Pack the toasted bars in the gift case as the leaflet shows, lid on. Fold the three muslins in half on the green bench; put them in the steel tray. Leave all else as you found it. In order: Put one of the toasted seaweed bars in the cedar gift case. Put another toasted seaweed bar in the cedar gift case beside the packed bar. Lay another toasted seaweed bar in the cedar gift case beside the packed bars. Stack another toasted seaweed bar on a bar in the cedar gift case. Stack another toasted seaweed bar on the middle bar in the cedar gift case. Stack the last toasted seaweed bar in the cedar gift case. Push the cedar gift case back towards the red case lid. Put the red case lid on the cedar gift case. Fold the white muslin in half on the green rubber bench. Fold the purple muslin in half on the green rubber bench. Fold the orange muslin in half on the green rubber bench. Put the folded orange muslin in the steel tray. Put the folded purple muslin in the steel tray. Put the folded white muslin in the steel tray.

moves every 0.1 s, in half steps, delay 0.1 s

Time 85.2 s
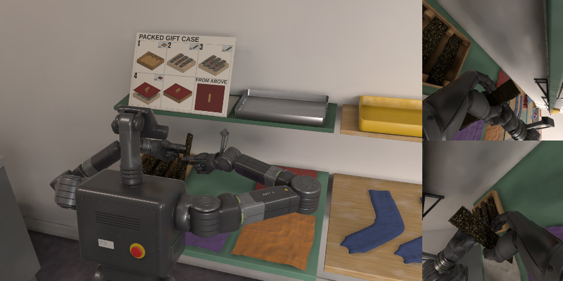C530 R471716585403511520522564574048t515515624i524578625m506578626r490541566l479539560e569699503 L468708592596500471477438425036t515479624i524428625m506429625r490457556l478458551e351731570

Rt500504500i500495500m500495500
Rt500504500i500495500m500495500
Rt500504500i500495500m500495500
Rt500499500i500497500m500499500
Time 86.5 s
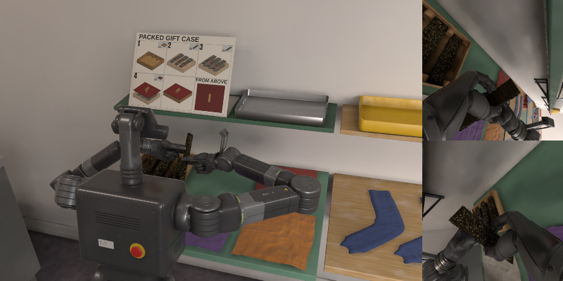C530 R470716585403511520522564574036t515520624i523571625m507571625r491540560l479539555e569699503 L468708592596500471477438425036t515479624i524429625m506429625r490457556l478458551e351731570

Lt501496500i499502500m500502500
Rr499501499l500501499 Lt500501500i500501500m500501500
Li500499500m500499500
Lt500502500i500498500m500498500
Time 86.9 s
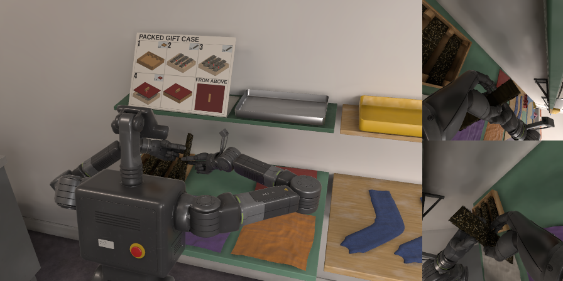C530 R470716585403511520522564574036t515520624i523571625m507571625r490541559l479540553e569699503 L468708592596500471477438425037t515481625i524428626m506428626r490457556l478458551e351731570

Rr500501499l500501499 Lt500502500i500497500m500497500
Lt500503500i500497500m500497500
Lt500507500i500492500m500491500r500502504l500502503
Lt500509500i500490500m500489500r500501504l500501503
Lr500502507l500501503
Lr500500504l501502505
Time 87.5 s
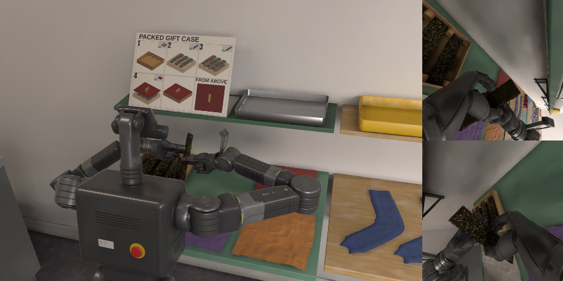C530 R470716585403511520522564574036t515520624i523571625m507571625r490542557l478541552e569699503 L468708592596500471477438425053t515487625i524420626m506419626r490458559l478459553e351731570

Lr500500504l501502505
Lr500500502
Lr500500502
Ll500500501
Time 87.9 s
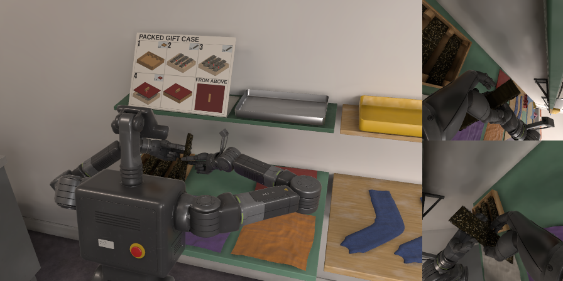C530 R470716585403511520522564574036t515520624i523571625m507571625r490542557l478541552e569699503 L468708592596500471477438425061t515492625i524416626m506415626r490459564l479461558e351731570

Lr500501501
Lr500501501
hold
Lr500500501l501500501
hold
L500498498
hold
hold
L500498498
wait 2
L490498501
L479498503
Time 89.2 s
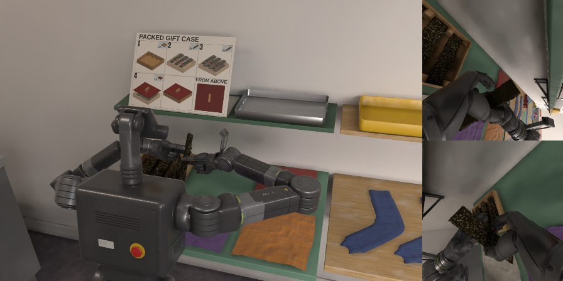C530 R470716585403511520522564574036t515520624i523571625m507571625r490542557l478541552e569699503 L469708592596500471477438425062t515492625i524416626m506415626r490459566l479461560e351731570

L463498509
L450498514
L437498516
L433498516502500500500
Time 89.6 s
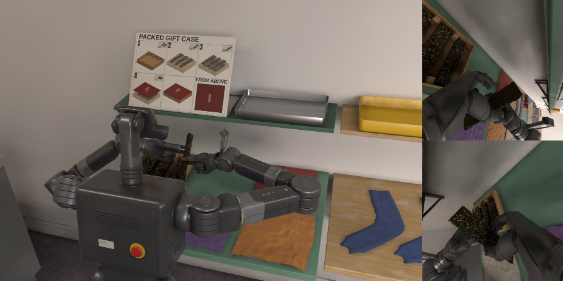C530 R470716585403511520522564574036t515520624i523571625m507571625r490542557l478541552e569699503 L462708594596500471477438425062t515492625i524416626m506415626r490459566l479461560e345730568

R498498498502498498500 L440498513507506505500
R498498498504494497500 L451500508513510508500
R498498498511488491500 L459500505519514510500
R498498498516482488500 L464502499523516513500
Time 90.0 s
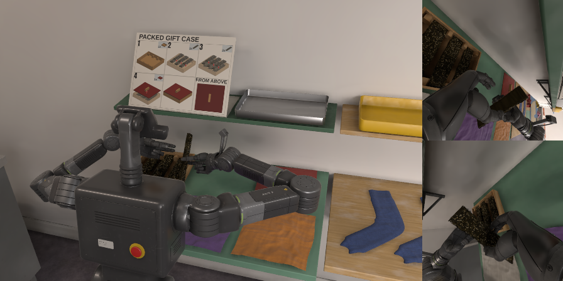C530 R470716585402512519522563575036t515520624i523571625m507571625r490542557l478541552e569699503 L450708597595504468476440423062t515492625i524416626m506415626r490459566l479461560e335726562

R498498498518478484500 L466502500522516515500
R498498498520476482500 L468502498522516515500
R497498496522474483500 L468500498523516513500
R497498496522474483500 L468500498523516513500
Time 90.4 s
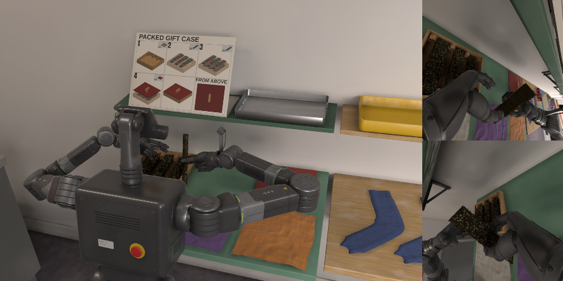C530 R470716584402520507516551584036t515520624i523571625m507571625r490542557l478541552e568698504 L443710597590518460473450418062t515492625i524416626m506415626r490459566l479461560e331722560

R497498496523474481500 L468500498523516513500
R497498496523474481500 L470500498523516513500
R497500496523472481500e494500513 L470500496523516513500
R497498496522474483500 L470502496521514513500
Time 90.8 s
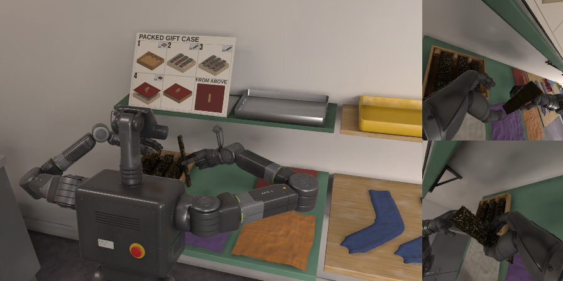C530 R469717583406533493506536593036t515520624i523571625m507571625r490542557l478541552e567699506 L437711597582533454467461414062t515492625i524416626m506415626r490459566l479461560e328720559

R495498495522474483500 L468502496521516513500
R495498495522474483500 L468502498522516515500
R495498495523474481500 L468500498522516515500
R497498496523474481500 L470500496523516513500
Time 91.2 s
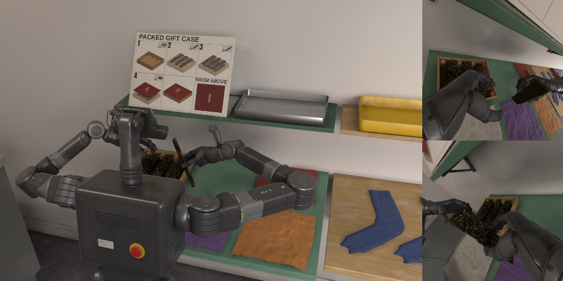C530 R469717582413546482492522597036t515520624i523571625m507571625r490542557l478541552e566700509 L430712597574547451461470413062t515492625i524416626m506415626r490459566l479461560e326717557

R495498495521474480500 L470502496523516513500
R495498495522474483500 L470502496523516513500
R492500497522474483500 L474502499523514513500
R490504499522474483500 L476504499521514513500
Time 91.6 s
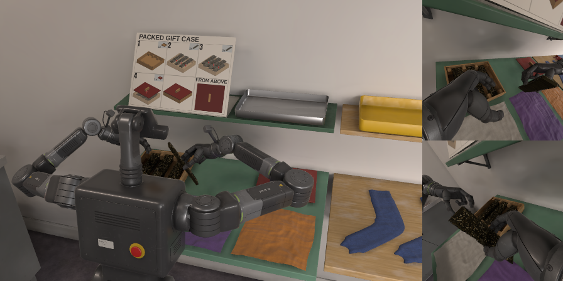C530 R468718582424560475476509597036t515520624i523571625m507571625r490542557l478541552e564700513 L423713597564561452454480414062t515492625i524416626m506415626r490459566l479461560e324715556

R485508504521474480500 L478504499521516513500
R483510506521474480500 L478504499522516515500
R481512508522474483500 L478504501522516515500
R481512508522474483500e478494531 L478506499523516513500
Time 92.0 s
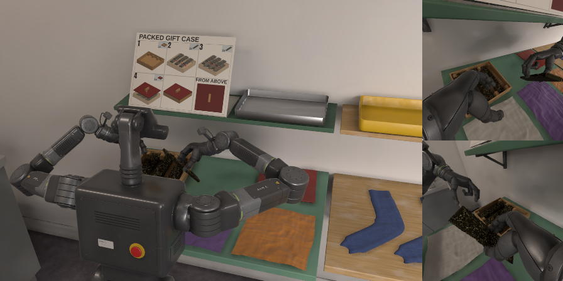C530 R466720582437573472459500591036t515520624i523571625m507571625r490542557l478541552e561700518 L418715597553573456446488416062t515492625i524416626m506415626r490459566l479461560e323713556

R481514508522474483500 L480506499523516513500
R481512508523474481500 L478506499523516513500
R481514508522474483500 L478506499523516513500
R481512508522476483500 L480506499523514513500
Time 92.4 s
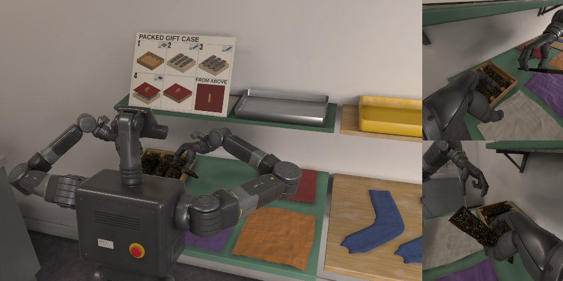C530 R462724584452584474443492582036t515520624i523571625m507571625r490542557l478541552e556699525 L413717598541583463438496422062t515492625i524416626m506415626r490459566l479461560e322712555

R481514508522476483500 L480506499522514515500
R481514506523474481500 L480504499522516515500
R481514506523474481500 L478506499521516513500
R481512506522474483500t502508499i500496499m499496499 L478506499521516513500
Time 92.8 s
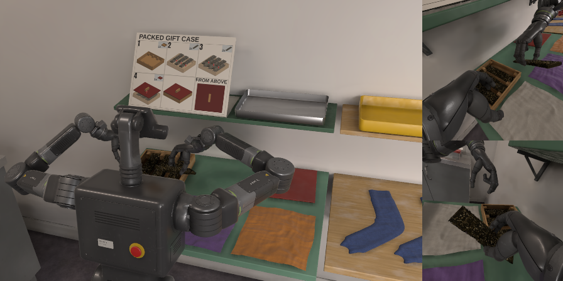C530 R459727587467592480428489569036t515520624i523571625m507571625r490542557l478541552e551699530 L408719599529592473430501429062t515492625i524416626m506415626r490459566l479461560e320710553

R481512506522474483500 L478506499523516513500
R481514506522474483500 L480506497523516513500
R481514506523474481500e475488523 L480508497523516513500
R481516506523474481500e475486523 L480508497522514515500
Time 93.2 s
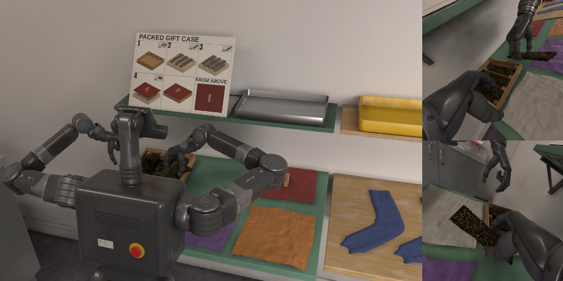C530 R455731589482598490415490552036t516520624i524571625m506571625r490542557l478541552e546698535 L403721599519597485422505437062t515492625i524416626m506415626r490459566l479461560e318708550

R478516511522474483500t500508499 L478506499522514515500e482478480
R476518517520476482500 L478506499521514513500
R473520523520478484500 L480506499519514510500
R472522527518480486500 L484506498517514510500
